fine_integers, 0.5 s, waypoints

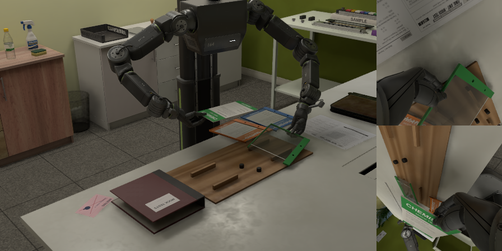R 408 -267 150, 25 95 20, 5 19 -98, 0, tips 13 35 104, 20 44 105, 5 45 104, -9 36 47, -18 35 43. L 562 71 46, 33 -93 -18, 6 -16 98, 0, tips 15 -34 104, 18 -48 105, 7 -46 105, -10 -44 101, -23 -44 92. Base. Camera 1984 -1173 920, -81 43 -41, 48 88 -3
40798,-26742,14995,-13609,1768,-2122,0,1265,3523,10369,1995,4398,10513,544,4517,10391,-854,3592,4673,-1794,3473,4297,56157,7069,4627,17274,3052,2505,25,1515,-3403,10362,1805,-4786,10531,727,-4589,10493,-980,-4360,10148,-2270,-4359,9184,0,0,0

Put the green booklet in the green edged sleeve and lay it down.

40805,-26750,15015,-13575,1765,-2124,0,2039,7359,7563,1423,2288,9310,332,2542,9024,-865,3613,4626,-1755,3474,4311,56112,7066,4661,17851,2302,3038,0,1643,-6811,8161,1597,-2501,9286,432,-3437,9894,-934,-3939,9954,-2276,-4352,9184,0,-4,1
